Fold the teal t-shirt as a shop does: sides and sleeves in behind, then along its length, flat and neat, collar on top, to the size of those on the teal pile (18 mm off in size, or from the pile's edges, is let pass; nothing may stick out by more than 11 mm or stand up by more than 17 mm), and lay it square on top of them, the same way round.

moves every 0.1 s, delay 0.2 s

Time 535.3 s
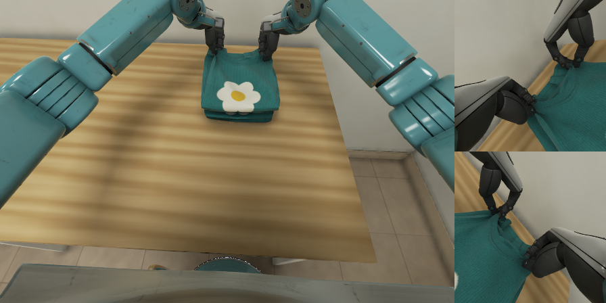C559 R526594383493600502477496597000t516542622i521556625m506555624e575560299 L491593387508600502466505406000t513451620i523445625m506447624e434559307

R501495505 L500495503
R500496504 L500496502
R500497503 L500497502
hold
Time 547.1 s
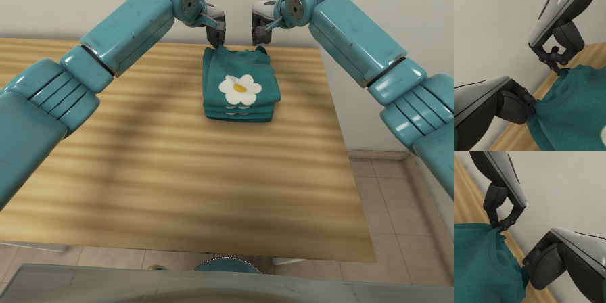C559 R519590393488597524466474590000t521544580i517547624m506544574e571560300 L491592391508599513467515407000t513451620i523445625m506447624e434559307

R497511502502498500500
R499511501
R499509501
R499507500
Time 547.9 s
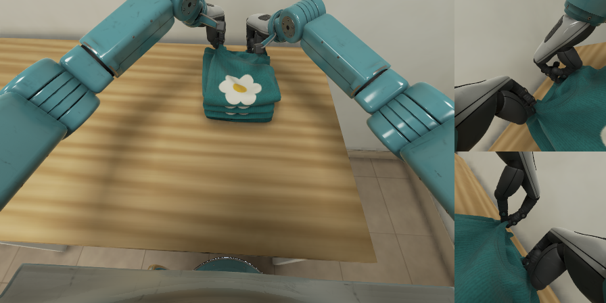C559 R516598395487595527461470587000t521544580i517547624m506544574e568563299 L491592391508599513467515407000t513451620i523445625m506447624e434559307

hold
R500501500
R500502500
R500504500
R500504500
hold
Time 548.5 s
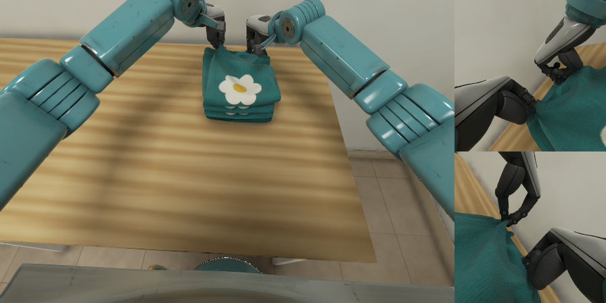C559 R516598395487595527461470587000t521544580i517547624m506544574e568564299 L491592391508599513467515407000t513451620i523445625m506447624e434559307

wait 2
R500501500
R499501500i500502500
R497501500
R496501500
R495500500
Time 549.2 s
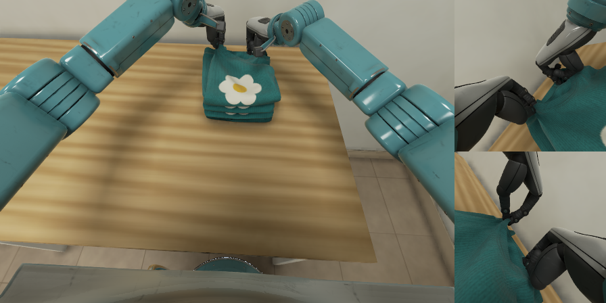C559 R516599395487595527461470587000t521544580i517547624m506544574e568564299 L491592391508599513467515407000t513451620i523445625m506447624e434559307

R495501501
R496501501
R496501500i499504501
R495501500
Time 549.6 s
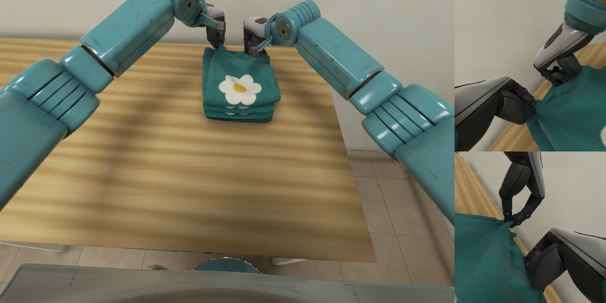C559 R514599395487595527461470587000t521544580i518546624m506544574e566564299 L491592391508599513467515407000t513451620i523445625m506447624e434559307

R495501500
R495501500i499505502
R497501501
Ri499505502
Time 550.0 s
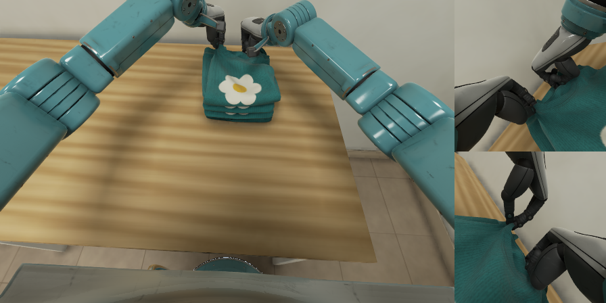C559 R512599396487595527461470587000t521544580i517546624m506544574e565564299 L491592391508599513467515407000t513451620i523445625m506447624e434559307

hold
R500501500i499504501
hold
hold
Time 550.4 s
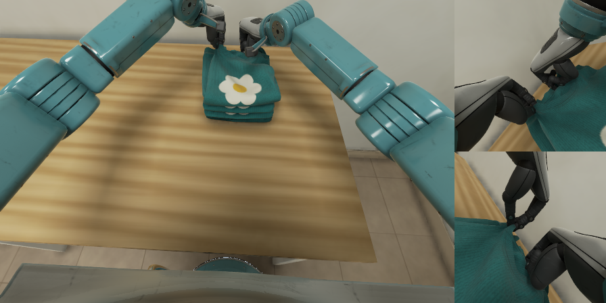C559 R512599396487595527461470587000t521544580i517548625m506544574e564563299 L491592391508599513467515407000t513451620i523445625m506447624e434559307

Ri500502501
Ri500501500
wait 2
Ri499500500
R500497500500499500500
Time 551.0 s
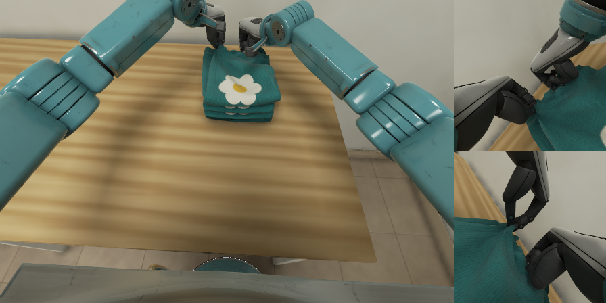C559 R512599396487595527461470587000t521544580i517550625m506544574e564563299 L491592391508599513467515407000t513451620i523445625m506447624e434559307

R500494500i500499500
R501490500i500498500
R502488500
R503487500
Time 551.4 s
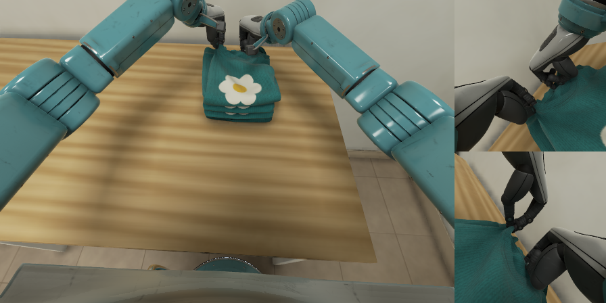C559 R512598396486595527461470587000t521544580i517550625m506544574e564563299 L491592391508599513467515407000t513451620i523445625m506447624e434559307

R505486501
R509486502499499500500
R513486504
R516489505500499500500
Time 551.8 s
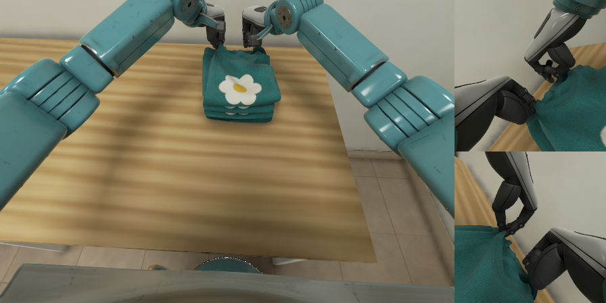C559 R514592396486595527460470587000t521544580i517547624m506544574e566561300 L491592391508599513467515407000t513451620i523445625m506447624e434559307

R517494504501499500500
R517498503501499501500
R516500502501499501500
R517500501501499500500
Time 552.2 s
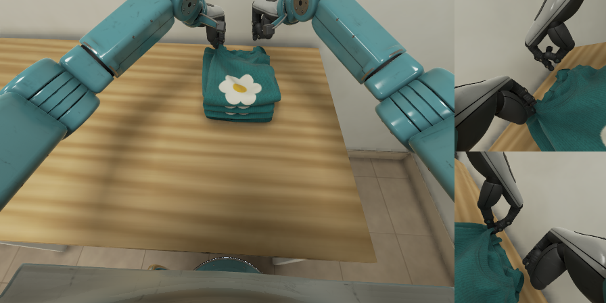C559 R520588397486595527459470586000t521544580i517547624m506544574e569559300 L491592391508599513467515407000t513451620i523445625m506447624e434559307

R516500501501499500500
R515500501
R513500500501499500500
R511500500
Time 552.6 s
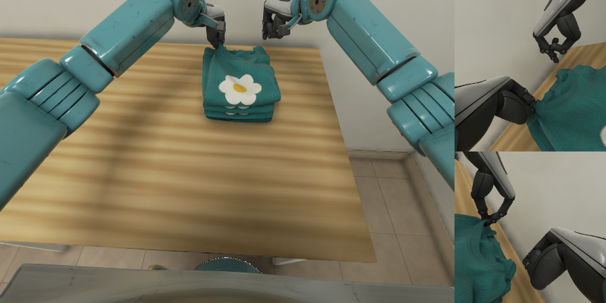C559 R527588398485595528458468585000t521544580i517547624m506544574e574559299 L491592391508599513467515407000t513451620i523445625m506447624e434559307

R508500500
R505500500
hold
hold
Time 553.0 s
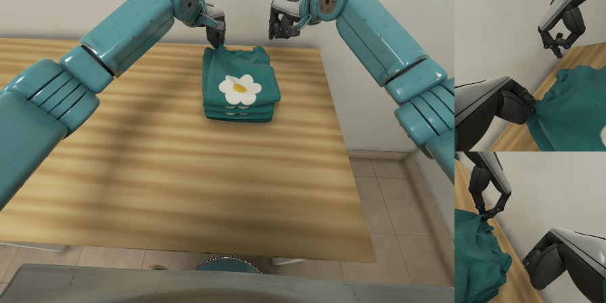C559 R532588398485595528457468584000t521544580i517547624m506544574e576560299 L491592391508599513467515407000t513451620i523445625m506447624e434559307

hold
R497501501
R494501501
R491500500500501500500
R489500500500502500500
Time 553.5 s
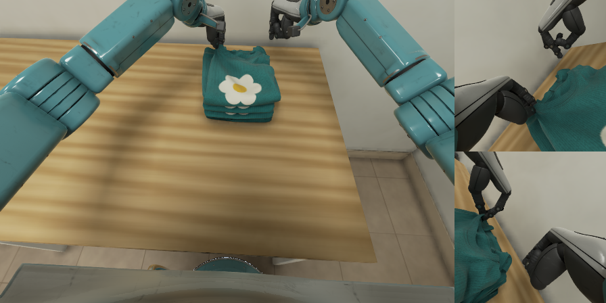C559 R531588398485595528457468585000t521544580i517547624m506544574e576560299 L491592391508599513467515407000t513451620i523445625m506447624e434559307

R487501500
R486502500500502500500
R486502499500502500500
R486503498499502500500
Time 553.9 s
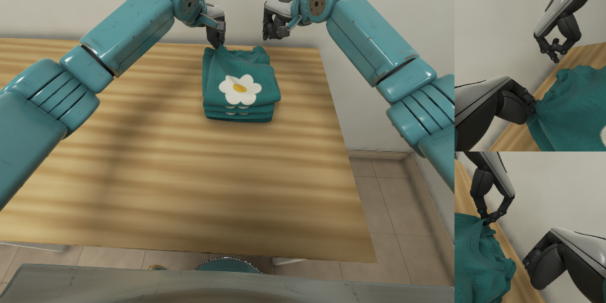C559 R527589398485595528459468585000t521544580i517547624m506544574e574560299 L491592391508599513467515407000t513451620i523445625m506447624e434559307

R486506498
R486508497499501500500
R488509497500502500500
R492509498
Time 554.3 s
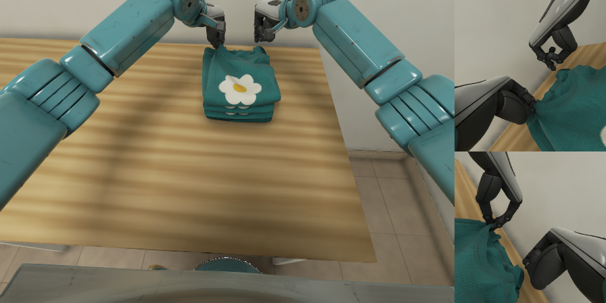C559 R520591398486595528461469587000t521544580i517547624m506544574e570561300 L491592391508599513467515407000t513451620i523445625m506447624e434559307

R496510499
R499510500499500500500
R500509500
R501507500
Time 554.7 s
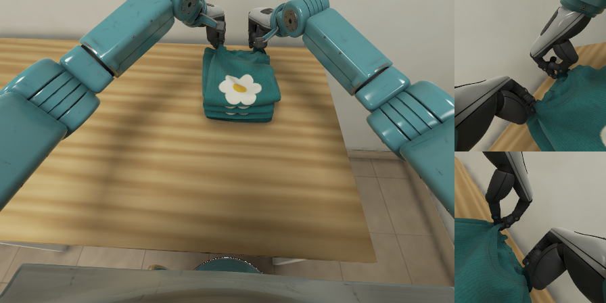C559 R517594397486595528463469587000t521544580i517547624m506544574e568563299 L491592391508599513467515407000t513451620i523445625m506447624e434559307

R504505500
R507503500
R508501501
R507501501e507498500
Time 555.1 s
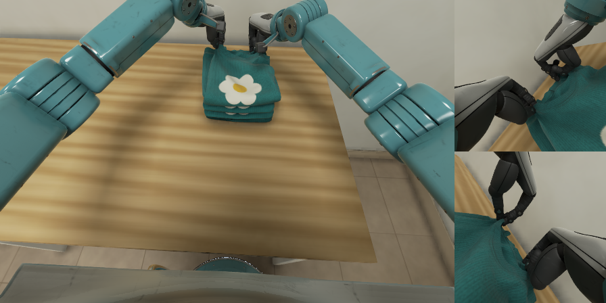C559 R518597397487595527463469588000t521544580i517547624m506544574e567564299 L491592391508599513467515407000t513451620i523445625m506447624e434559307

R507501500e507498500
R508502500
R507501500
R507501500
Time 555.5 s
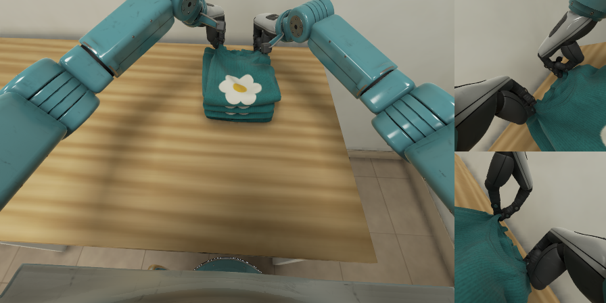C559 R522598397487595528463469588000t521544580i517547624m506544574e570563299 L491592391508599513467515407000t513451620i523445625m506447624e434559307

R507501501
R508502501
R508502500
R507501500
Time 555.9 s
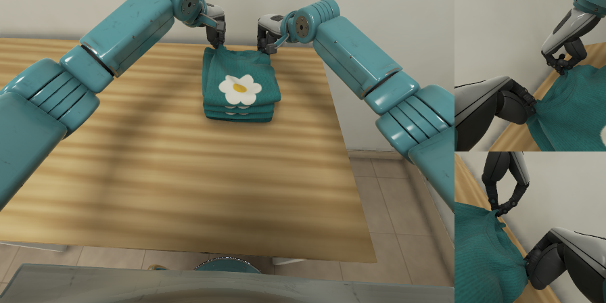C559 R525598397486595527463469588000t521544580i517547624m506544574e572564298 L491592391508599513467515407000t513451620i523445625m506447624e434559307

R507501501
R507501501
R508501500
R508501500
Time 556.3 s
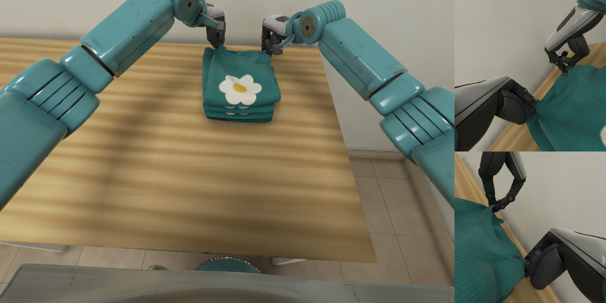C559 R527599397486595527463469588000t521544580i517547624m506544574e573564298 L491592391508599513467515407000t513451620i523445625m506447624e434559307

R507502500
R506502500
R504501500
hold
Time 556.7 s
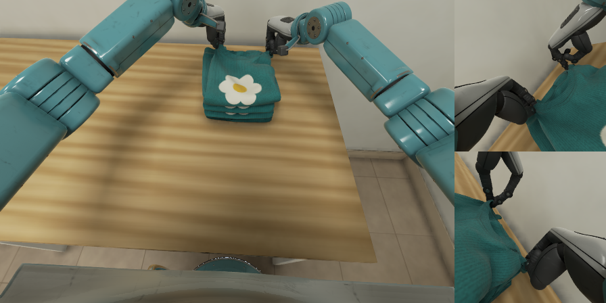C559 R531600397486595527463469588000t521544580i517547624m506544574e575564297 L491592391508599513467515407000t513451620i523445625m506447624e434559307

hold
R502501500
R504501500
R506502500
R507502500
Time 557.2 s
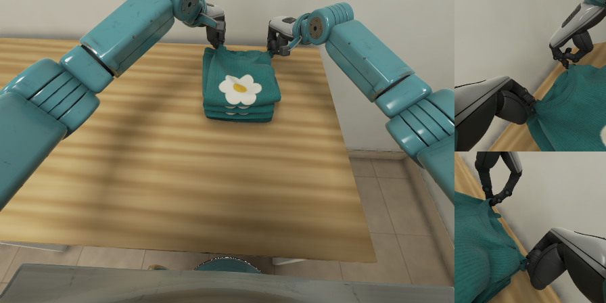C559 R532600397486595527463469588000t521544580i517547624m506544574e576565297 L491592391508599513467515407000t513451620i523445625m506447624e434559307

R509502500501500499500
R510502499
R510501499500500500500
R509498499
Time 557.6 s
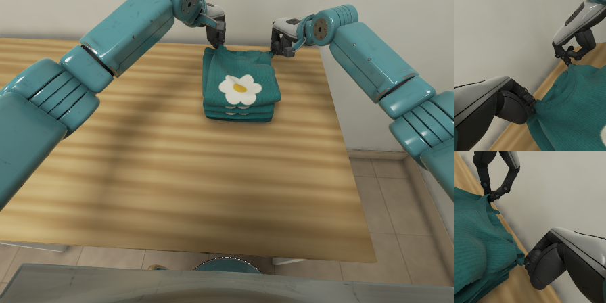C559 R535601397487595528463469587000t521544580i517547624m506544574e578565296 L491592391508599513467515407000t513451620i523445625m506447624e434559307

R509494499499501500500
R507489498
R504487498499501500500
R502487497499502500500
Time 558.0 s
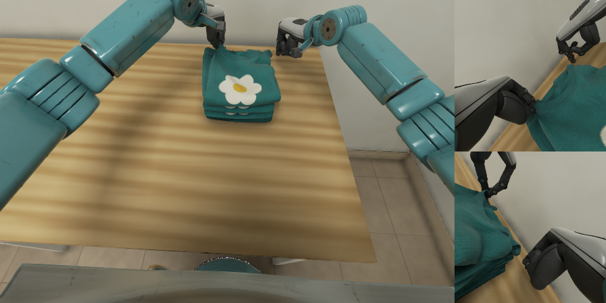C559 R539600397487595528463470588000t521544580i517547624m506544574e580565296 L491592391508599513467515407000t513451620i523445625m506447624e434559307

R500487496499502500500
R499486494499502500500
R498487492499502500500
R498488491499502499500
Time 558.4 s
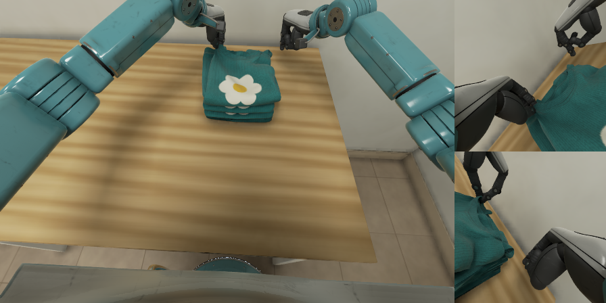C559 R540594396488596527465471589000t521544580i517547624m506544574e583563295 L491592391508599513467515407000t513451620i523445625m506447624e434559307

R498490491499502500500
R498492492499502500500
R498494491499502500500
R497494491499502500500
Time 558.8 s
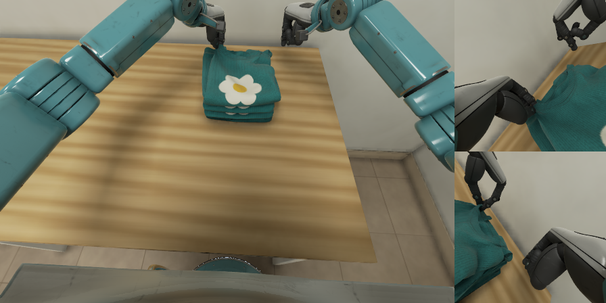C559 R539589392489596526468472590000t521544580i517547624m506544574e586563295 L491592391508599513467515407000t513451620i523445625m506447624e434559307

R496495491
R496497492499502500500
R497498492e505499498
R497498493
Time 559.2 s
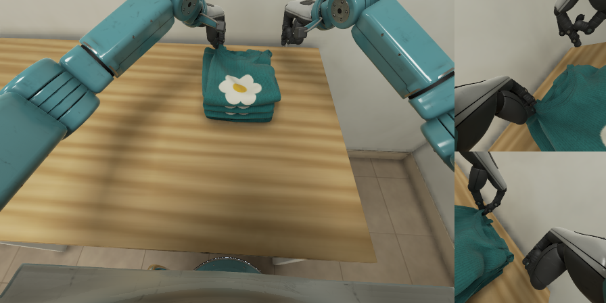C559 R539586389490596525470473591000t521544580i517547624m506544574e587563294 L491592391508599513467515407000t513451620i523445625m506447624e434559307

R497498494500501500500
R497499495
R498500497
R500500499
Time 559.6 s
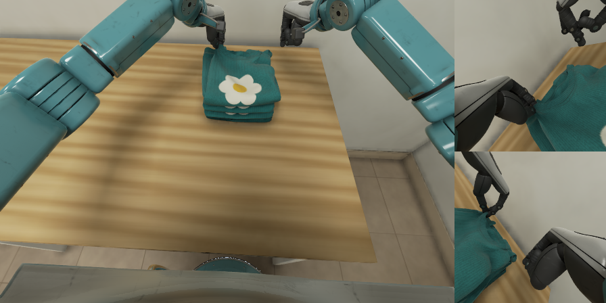C559 R537585385490596525472473592000t521544580i517547624m506544574e589563293 L491592391508599513467515407000t513451620i523445625m506447624e434559307

hold
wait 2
Rt499500508i499510503m500500505
Rt498492529i498528505m499501521
Rt496468543i500545503m498522542
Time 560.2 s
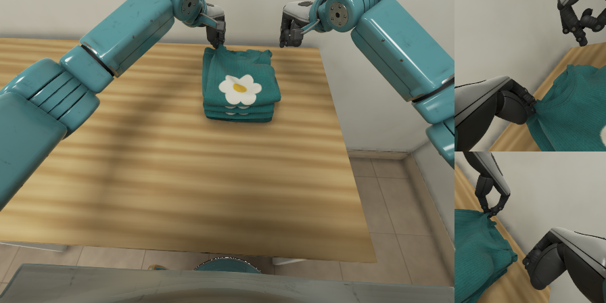C559 R537585384490596525473473592000t521544580i517547624m506544574e589564293 L491592391508599513467515407000t513451620i523445625m506447624e434559307

Rt495450536i504548498m498555545
Rt496451517i503530497m499554531
Rt498470502i504518496m500539510
Rt499486497m500520500
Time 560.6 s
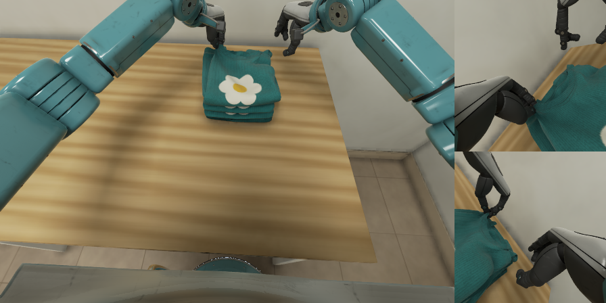C559 R537585384490596525473473592060t517509625i518595627m504575622e589564293 L491592391508599513467515407000t513451620i523445625m506447624e434559307

hold
hold
R499500497t500499500i501500500m500501500
R498499493500501500500t500510503i500493502m500494500
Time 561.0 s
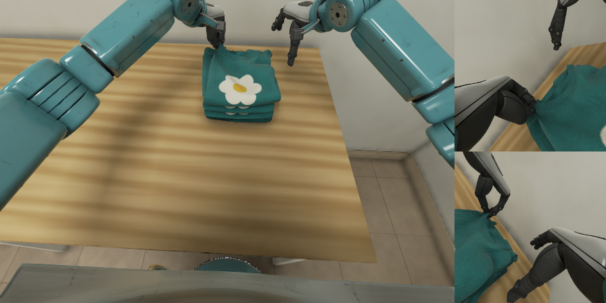C559 R537585384490596525473473592096t515488623i521605624m504605625e589564293 L491592391508599513467515407000t513451620i523445625m506447624e434559307

R498499491t500505502i500498501m500498500
R498499490501501500500t500505501i500494501m500495500
R497499488501501500500t500503500m500499500
R496499486501501500500t500511502i500492502m500496500
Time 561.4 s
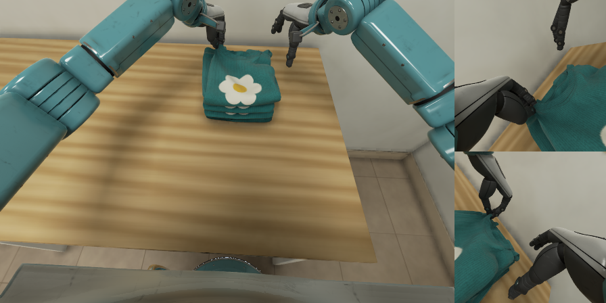C559 R536585381491596525473473593094t515493625i521602625m504603625e590564292 L491592391508599513467515407000t513451620i523445625m506447624e434559307

R496499485501502500500t500501500i500500499m500498500
R496499483t500503499i500498499m500495500
R495500482501502500500t500503499m500495500
R494500481t500505499i500497500m500493500
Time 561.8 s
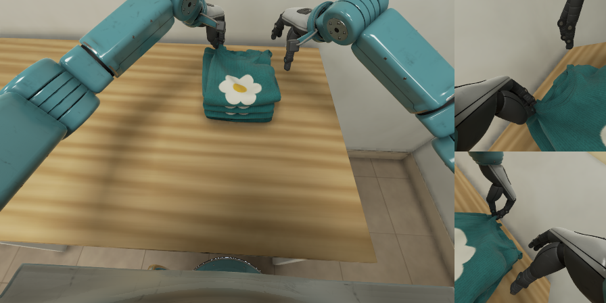C559 R534584375491596527476471593084t515498625i521596626m504599625e593567289 L491592391509599513467515407000t513451620i523445625m506447624e434559307

R494500481501502500500t500505499i500495500
R494500480501502500500t500502499i500495500m500495500
R494500480502502500500t500503500i500496500m500495500
R494501480502502500500t500504500i500495500m500495500e505504494
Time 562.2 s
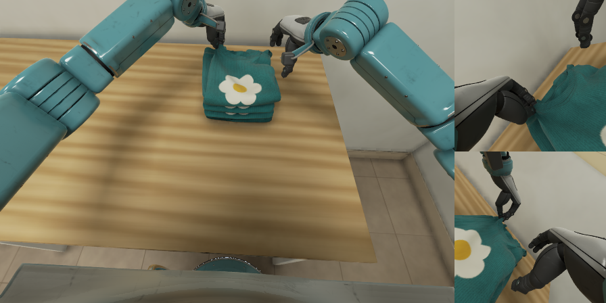C559 R532584367492595530478469593074t515504625i521592625m504592625e595569287 L491592391509599513467515407000t513451620i523445625m506447624e434559307

R493502480502502500500t500505500i500495500m500495500
R493503480502502500500i500495500m500495500
R493504481502502500500t500504500i500495500m500495500
R494504482502502500500t500504500i500495500m500495500
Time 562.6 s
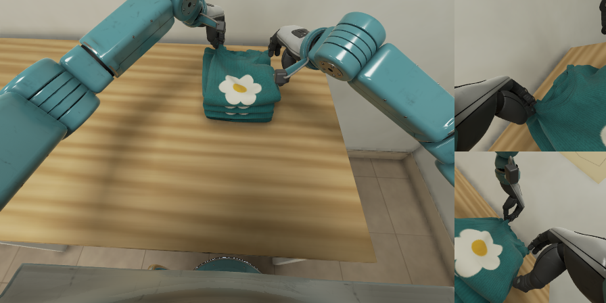C559 R529585358493594533481466592064t515508625i521587625m504587625e596572284 L491592391508599513467515407000t513451620i523445625m506447624e434559307

R494505483502501500500t500504500i500495500m500495500
R494505484502501500500t500504500i500495500m500495500
R494505485502502499500t500504500i500495500m500495500
R494505486t500504500i500495500m500495500
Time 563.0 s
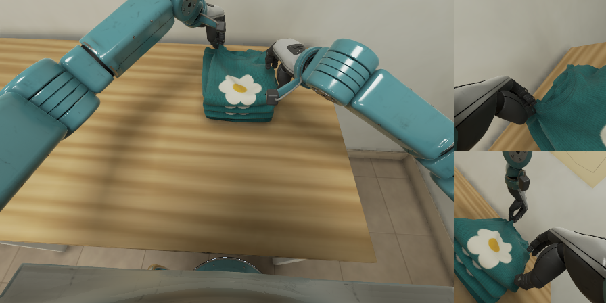C559 R527586352493593536483463592055t515512624i521581625m504581625e596576282 L491592391508599513467515407000t513451620i523445625m506447624e434559307

R495505488501501500500t500504500i500496500m500496500
R496504489502501500500t500504500
R497503491t500508499i500494499m500497499
R497502493t501517497i500488498m500494499
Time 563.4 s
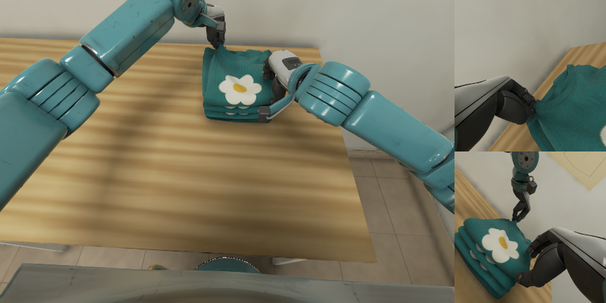C559 R525588346495592538485461591044t515516624i521576625m504575625e595579280 L491592391508599513467515407000t513451620i523445625m506447624e434559307

R498502496500501500500t500502500i500499500m500499500
Rt499496501i500504501m500502501
R500500500
Rm500502500
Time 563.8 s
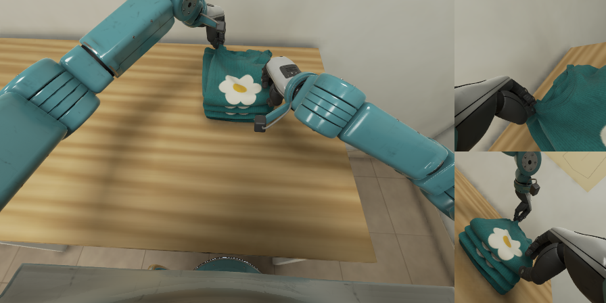C559 R523589343495592540487460591029t516526623i521569625m504571625e595581279 L491592391508599513467515407000t513451620i523445625m506447624e434559307

Rt500499500m500500499
R500502500501500500500m500499500
R500505500
R500507500502499500500
R500508500503500500500
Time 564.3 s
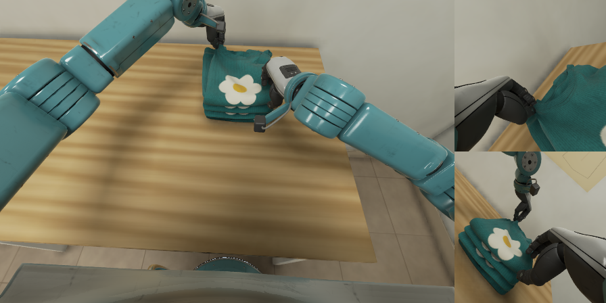C559 R523589343495592540487460591039t515520625i521574626m504574625e595581279 L491592391508599513467515407000t513451620i523445625m506447624e434559307

R500509500503500500500e504503495
R500511500503500500500e504503495
R501511500504500500500
R500511499503500500500
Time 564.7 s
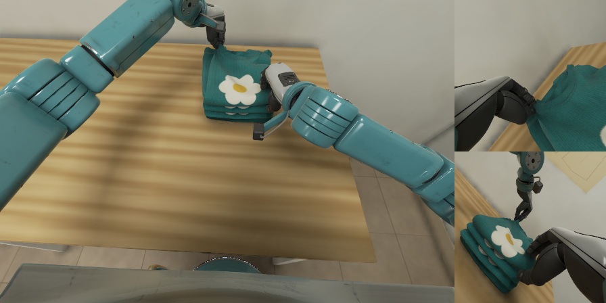C559 R523593343495590543486456589038t515520624i521574626m504573626e596583277 L491592391508599513467515407000t513451620i523445625m506447624e434559307

R500509500503500500500
R500509500503500500500
R500508500
R500506500501500500500t500502500i500497500m500498500
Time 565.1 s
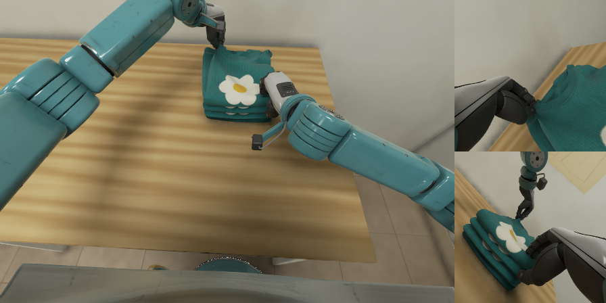C559 R523597343495588548486452587038t515520624i521574626m504573626e597585274 L491592391508599513467515407000t513451620i523445625m506447624e434559307

R500502500500500500500t501506499i500496499m500498499
R500500501498500500500t500502500i500497500m500497500
R499500502497500500500t500505499i500496499m500498499
R499500502497500500500t501514497i500490498m500495499
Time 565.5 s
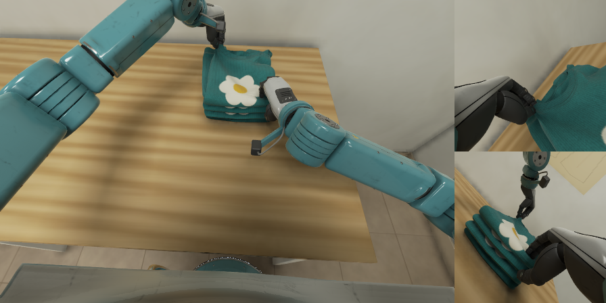C559 R523600343495587549486450586035t515522624i521572625m504572625e597586272 L491592391508599513467515407000t513451620i523445625m506447624e434559307

R500500501496500500500t500503500i500496500m500496500
R500500501496500500500t500506499i500496500m500497500
R499500501497500500500t499495502i500502501m500500501
R499499501498500500500t500500501i500497500m500496500
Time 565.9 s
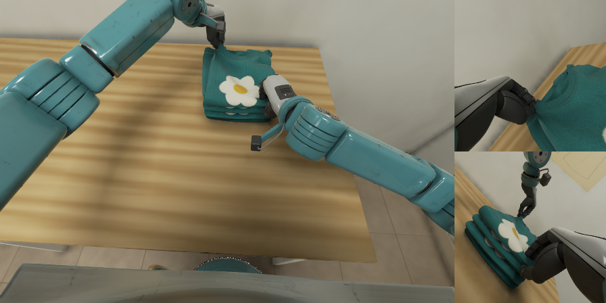C559 R523599343495589545486454588020t516532623i521565624m504568625e596585274 L491592391508599513467515407000t513451620i523445625m506447624e434559307

R500499501498500500500t500500501
R500499501t500504500i500497500m500495500
R500499501498500500500i500497500m500495500
Rt501510498i500495499m500497499
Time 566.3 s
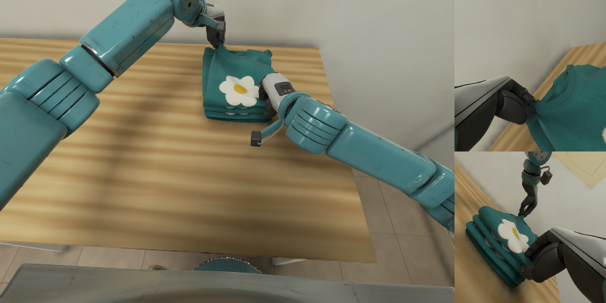C559 R523599344495591542486458590020t515530624i521564625m504566625e595584275 L491592391508599513467515407000t513451620i523445625m506447624e434559307

R499500501500500500500t502524491i499485495m500492497
R499500500502500500500t505536482i499476490m500487494
R500500499504500500500t504531483i499478490m500487495
R500500499505500500500i500478490
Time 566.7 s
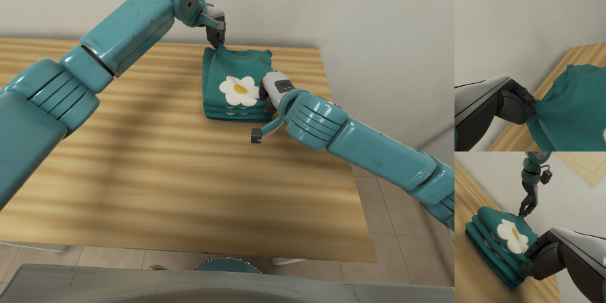C559 R523599344495591541486459590007t516539623i521559624m504562625e595584276 L491592391508599513467515407000t513451620i523445625m506447624e434559307

R500501499506500500500t504529484m501490496
R500502499507500500500i498476489m501489495
R500502499505500499500t504529483
Rt504530483i501475489m501489495
